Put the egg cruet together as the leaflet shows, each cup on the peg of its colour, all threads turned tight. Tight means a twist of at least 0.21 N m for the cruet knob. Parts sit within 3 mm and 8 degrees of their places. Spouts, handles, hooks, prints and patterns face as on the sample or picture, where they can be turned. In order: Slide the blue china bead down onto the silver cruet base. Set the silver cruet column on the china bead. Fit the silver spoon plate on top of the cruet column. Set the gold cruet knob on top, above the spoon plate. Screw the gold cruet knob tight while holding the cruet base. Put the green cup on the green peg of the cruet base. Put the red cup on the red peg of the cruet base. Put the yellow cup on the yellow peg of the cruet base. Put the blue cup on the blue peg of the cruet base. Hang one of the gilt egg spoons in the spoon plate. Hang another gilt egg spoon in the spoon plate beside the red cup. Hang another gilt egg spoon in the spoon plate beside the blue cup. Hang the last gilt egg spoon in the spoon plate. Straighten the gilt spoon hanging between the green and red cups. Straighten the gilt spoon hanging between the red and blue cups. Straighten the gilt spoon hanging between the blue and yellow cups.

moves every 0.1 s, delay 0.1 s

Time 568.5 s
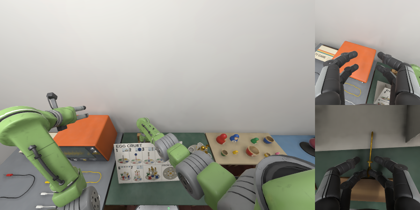C544 R480717350506597476400505498032t518476646i518523646m482509646r482492645e513622306 L404597336477564573595500530046t518531646i518468646m482469647r482531646e440622254

Rm500487495r500512495
Rm500486494r500513494
Rm500486493r500514493
R502499498
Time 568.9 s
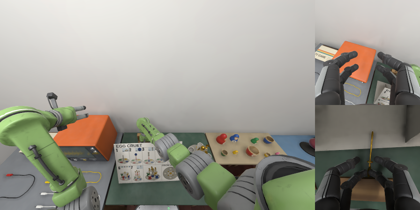C544 R480717350505597476400505498031t518476646i518523646m482509646r482494645e513622306 L404597336477564573595500530046t518531646i518468646m482469647r482531646e440622254

R502494498
R503489497
R503484497
R503482496
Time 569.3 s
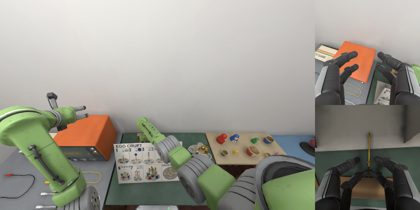C544 R480714349506597476400505498031t518476646i518523646m482509646r482494645e514624304 L404597336477564573595500530046t518531646i518468646m482469647r482531646e440622254

R503483497
R502487498
R502491499
R501494500
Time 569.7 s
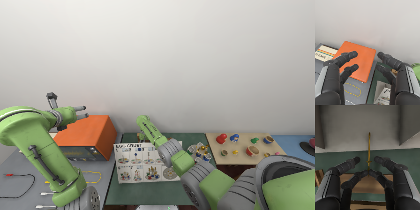C544 R480708349505597476400505498031t518476646i518523646m482509646r482495645e516626301 L404597336477564573595500530046t518531646i518468646m482469647r482531646e439622254

R501497499
hold
hold
hold
R501487500495500502500
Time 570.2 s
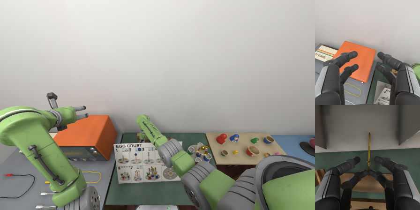C544 R481707349506597476400505498031t518476646i518523646m482509646r482495645e517625301 L404597336477564573595500530046t518531646i518468646m482469647r482531646e440622254

R502474502490501502500
R510463504492509497500
R521460504497518489500
R528464503504526482500
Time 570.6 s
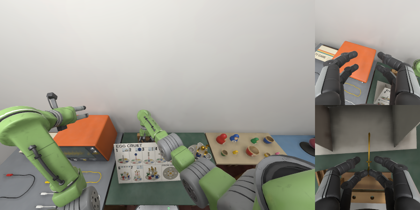C544 R482698350504594467400506503031t518476646i518523646m482509646r482495645e517619305 L404597336477564573595500530046t518531646i518468646m482469647r482531646e440622254

R531470502510532477500
R533475501515535475500
R532478501517536475500
R531479502519536476500
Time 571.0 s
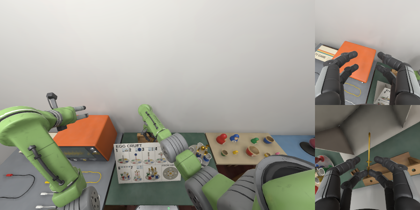C544 R494685351519595474416530546031t518476646i518523646m482509646r482495645e520614301 L404597335477564573595500530046t518531646i518468646m482469647r482531646e439622254

R531480503521536478500e505497486
R532480502524535480500
R535481502525533481500
R541481501526531483500
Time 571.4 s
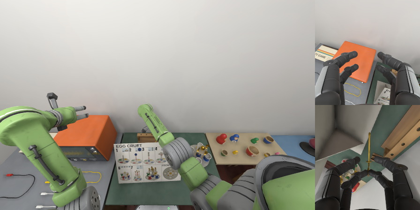C544 R508677353539591488463528589031t518476646i518523646m482509646r482495645e523613294 L404597336477564573595500530046t518531646i518468646m482469647r482531646e440622254

R547482500524528485500
R552487500514519486500
R555492500504512485500
R556498499498509484500
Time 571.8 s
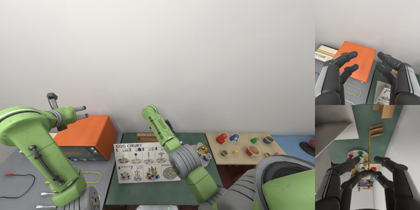C544 R527670354556583497504501600031t518476646i518523646m482509646r482495645e528613288 L404597336477564573595500530046t518531646i518468646m482469647r482531646e439622255

R556502498497509482500
R555503497497509481500e509510509
R555502494497508481500e510513508 Le499500502
R552495488497506482500e511512501
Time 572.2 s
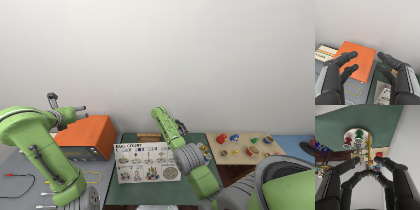C544 R551669353573566486518501598031t518476646i518523646m482509646r482495645e533615291 L404597336477564573595500530046t518531646i518468646m482469647r482531646e439622254

R547488483495503482500
R534484480494500482500
R521484480493499483500
R510493485495499489500
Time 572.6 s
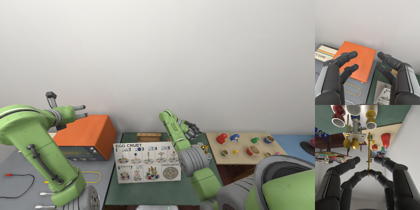C544 R570663347587544478524502597031t518476646i518523646m482509646r482495645e537618289 L404596336477564573595500530046t518531646i518468646m482469647r482531646e439621254

R505504491497500495500
R503509495
R502506498499500499500
R501503499
